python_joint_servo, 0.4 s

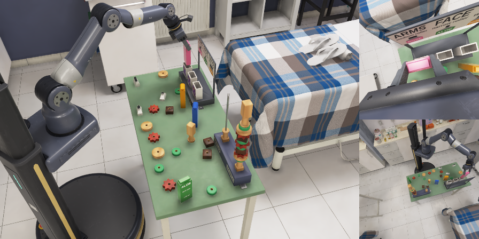R joints 11 61 40 -16 57 37, 749 -188 988, 32 -30 -90, -67 -74 0, 51. Torso joints 527. Base. Camera -528 -1029 1934, 59 42 -69, 55 -83 -4
arm.servo_j([0.196, 1.063, 0.705, -0.274, 0.993, 0.642])
arm.gripper.move(0.051)
torso.move(0.527)
base.move(0.000, 0.000, 0.000)

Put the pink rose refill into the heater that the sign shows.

arm.servo_j([0.193, 1.076, 0.707, -0.277, 0.977, 0.646])
arm.gripper.move(0.048)
